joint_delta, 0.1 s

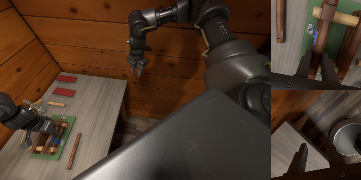R joints 104 39 -114 106 -72 6 45, 509 -298 1007, 0 0 -100, -94 -34 0, 36. L joints 84 35 -108 105 -71 -10 122, 476 253 894, 0 0 -100, 61 80 0, 21. Torso joints 815. Base. Camera 112 -38 1500, 49 -31 -82, -53 -85 0

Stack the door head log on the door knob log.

L495499499494503497495493 B500500500
